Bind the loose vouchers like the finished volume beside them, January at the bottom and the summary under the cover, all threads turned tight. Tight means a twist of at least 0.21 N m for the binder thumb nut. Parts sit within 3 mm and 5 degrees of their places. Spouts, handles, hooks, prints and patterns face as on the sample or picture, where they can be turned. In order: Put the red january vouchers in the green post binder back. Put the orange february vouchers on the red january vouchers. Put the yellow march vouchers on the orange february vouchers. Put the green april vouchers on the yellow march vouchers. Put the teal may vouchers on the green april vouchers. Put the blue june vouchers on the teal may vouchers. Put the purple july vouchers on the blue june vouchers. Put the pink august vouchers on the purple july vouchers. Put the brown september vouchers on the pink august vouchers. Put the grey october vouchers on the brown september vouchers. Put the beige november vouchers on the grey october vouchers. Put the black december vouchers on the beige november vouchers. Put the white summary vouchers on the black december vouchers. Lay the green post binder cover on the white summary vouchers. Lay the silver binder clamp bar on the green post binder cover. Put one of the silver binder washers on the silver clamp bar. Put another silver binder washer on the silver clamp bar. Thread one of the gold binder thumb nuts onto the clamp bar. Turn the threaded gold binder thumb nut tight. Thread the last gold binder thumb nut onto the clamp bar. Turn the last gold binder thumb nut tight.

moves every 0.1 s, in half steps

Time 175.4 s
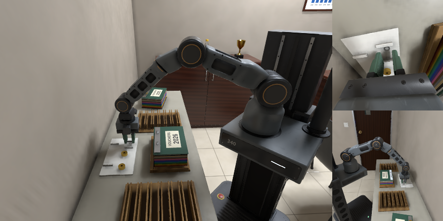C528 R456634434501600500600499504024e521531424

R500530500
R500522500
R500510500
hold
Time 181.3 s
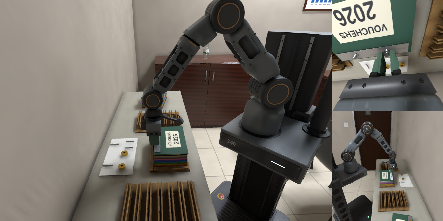C528 R486616409500600500504500400015e542502412

hold
R500506500
R500512500
R500514500
R500512500
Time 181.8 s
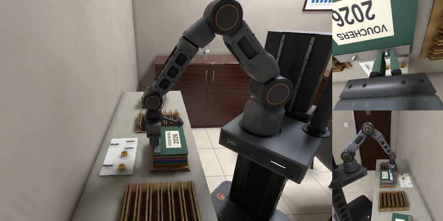C528 R486618409500600500504500400015e541503412

R497508500
R496504501
R500504500
R504504502500500500500
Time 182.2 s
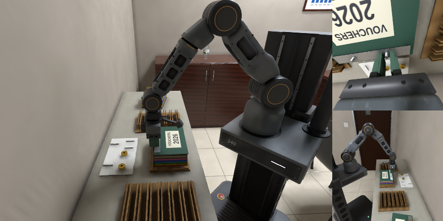C528 R486619409500600500504500400015e540503412

hold
R500506503
R500506500
R500506497
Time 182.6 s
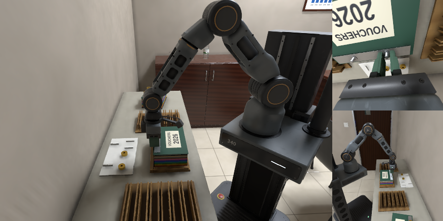C528 R486619409500600500504500400015e540504412

hold
R500508500500500500510
R500508503500500500509
hold
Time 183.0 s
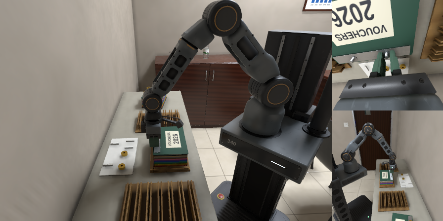C528 R486619409500600500504500400015e540504412

R500508500
R500504500500500500513
R498488501500496500500
R491468502500490500500
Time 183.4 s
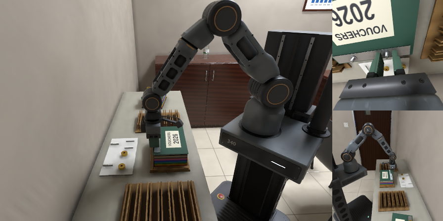C528 R486618409501600500505500400024e540503412

R467452507500480500500
R435452512500472500500
R410476517500466500500
R402504519500462500500
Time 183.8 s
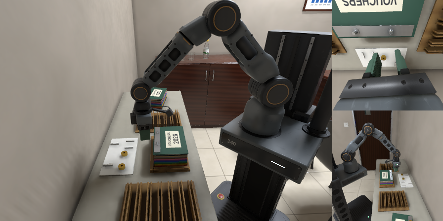C528 R474610411501600500523500403036e538505413

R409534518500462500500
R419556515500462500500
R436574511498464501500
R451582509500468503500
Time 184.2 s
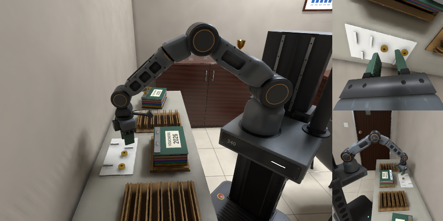C528 R457620414501600500549499413036e526521414

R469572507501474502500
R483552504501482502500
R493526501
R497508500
